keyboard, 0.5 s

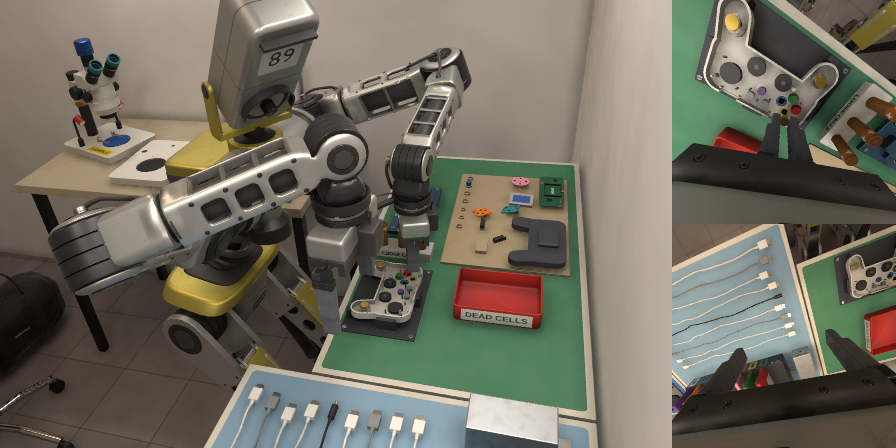R -26 490 588, 0 100 0, 39 0 92, 110. L 84 677 889, -1 100 0, -1 0 100, 12. Base. Camera 738, -5 54 84, 100 9 0

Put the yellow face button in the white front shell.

L> f17 x4
